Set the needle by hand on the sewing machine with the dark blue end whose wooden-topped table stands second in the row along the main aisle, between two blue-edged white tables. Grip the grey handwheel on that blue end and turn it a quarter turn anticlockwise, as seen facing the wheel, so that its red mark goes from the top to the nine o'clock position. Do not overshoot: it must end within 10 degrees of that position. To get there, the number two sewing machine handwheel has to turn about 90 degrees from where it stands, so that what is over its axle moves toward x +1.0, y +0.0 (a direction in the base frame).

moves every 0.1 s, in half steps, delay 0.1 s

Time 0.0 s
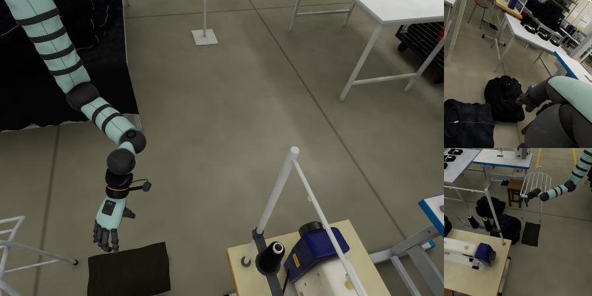C552 R433714327505599490469492405096t515488623i526605624m505606625r484606622l460602603e394658419

hold
R510492510496496501500
R526478525492490502500
R544464544488482503500
R559452555484476503500
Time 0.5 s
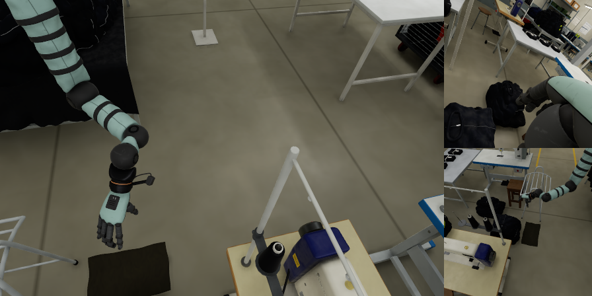C552 R439709332505599485476487404096t515488623i526605624m505606625r484606622l460602603e393658422

R568446561482472502500
R571444563482470502500
R569444563484470503500
R569444563484468503500
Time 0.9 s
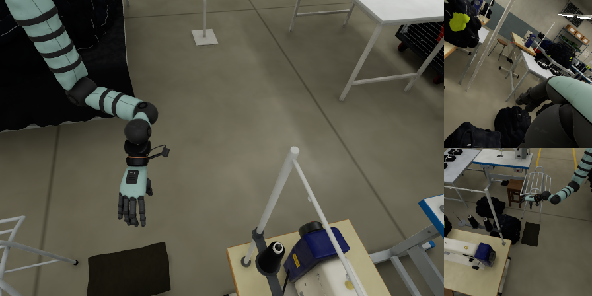C552 R454696346507596473498473404096t515488623i526605624m505606625r484606622l460602603e391659427

R568444561484468501500
R569444563482468502500
R569444563482468502500
R568446561482468504500
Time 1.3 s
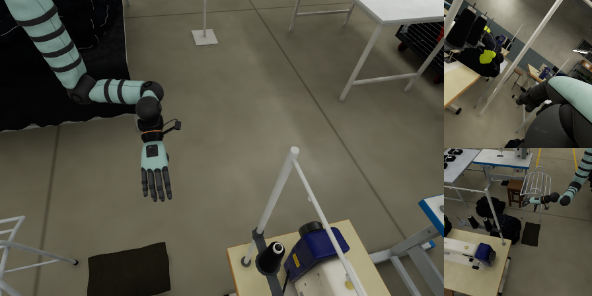C552 R470684359513592463522461411096t515488623i526605624m505606625r484606622l460602603e391659429

R568444561480468504500
R569444563480470502500
R567446563478470501500
R568444561476472501500
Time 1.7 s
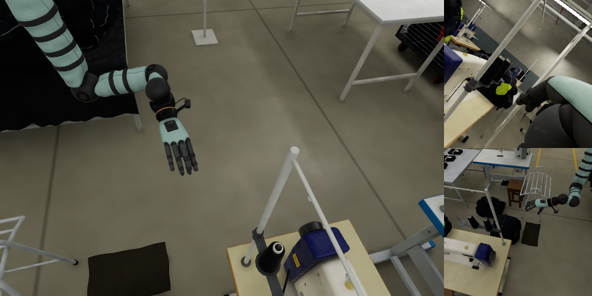C552 R485671373521585452543448426096t515488623i526605624m505606625r484606622l460602603e394659432

R566444561476474501500
R569444563474476502500
R567446563474480502500
R569446563471480500500
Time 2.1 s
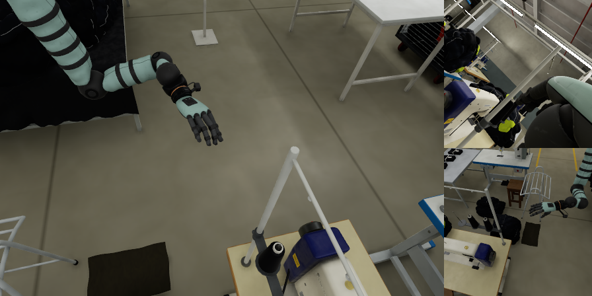C552 R501658386529575441555436446096t515488623i526605624m505606625r484606622l460602603e400657435

R568446561471482500500
R568446561471484498500
R571446563469486498500
R566448561469488498500
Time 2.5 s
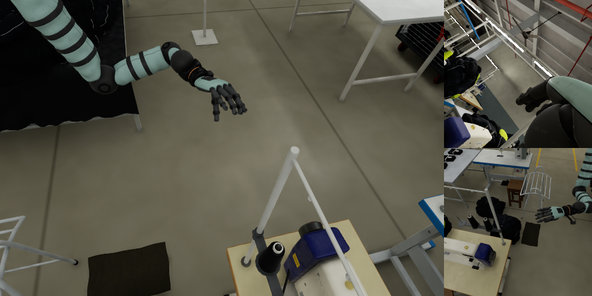C552 R516646399537560429560426470096t515488623i526605624m505606625r484606622l460602603e409655440

R569446563469490497500
R566448561468492495500
R569448563468492495500
R568448561468494495500
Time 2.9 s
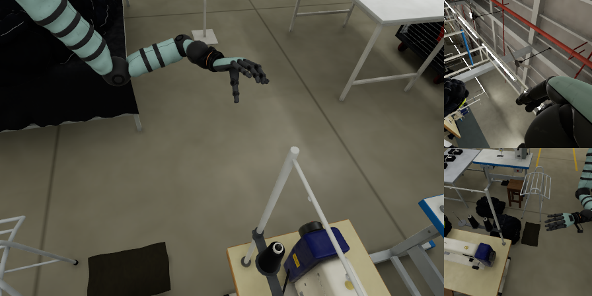C552 R532633413543539419559420493096t515488623i526605624m505606625r484606622l460602603e419650446

R568448561466496493500
R568448561466496493500
R561454554470496494500
R548464541476496495500
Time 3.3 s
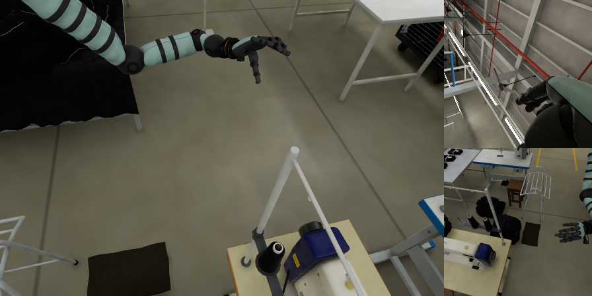C552 R546621426547516413555418515096t515488623i526605624m505606625r484606622l460602603e431641453

R528480525485498497500
R512492510
hold
hold
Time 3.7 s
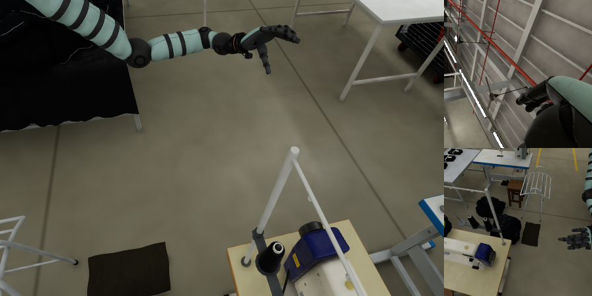C552 R550618429548510413554418520096t515488623i526605624m505606625r484606622l460602603e435638454

hold
R500502500
R500508500e500508498
R500514500e500516498
R498520500e500522498
R500526500e500526500
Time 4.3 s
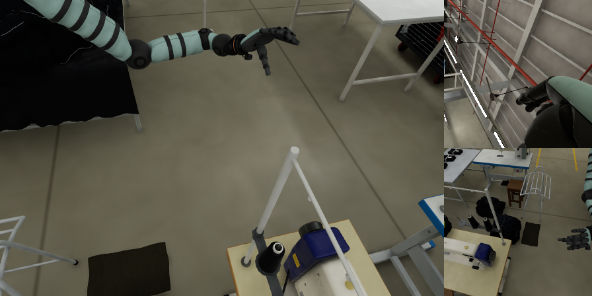C552 R550620429548510413554418520096t515488623i526605624m505606625r484606622l460602603e435641454

R500534500e500534500
R500538500e500540500
R500542500e500542500
R500548500e500542500
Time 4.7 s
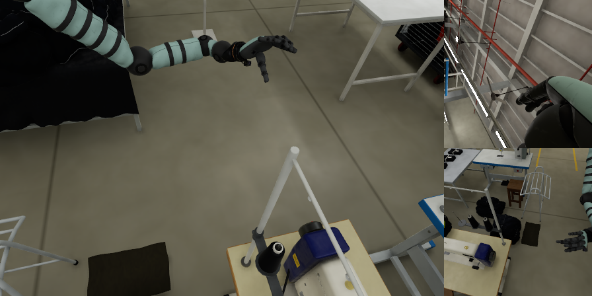C552 R550628429548510413554418520096t515488623i526605624m505606625r484606622l460602603e435650454

R500552500e500542500
R500548500e500542500
R500540500e500542500
R500542500e500542500
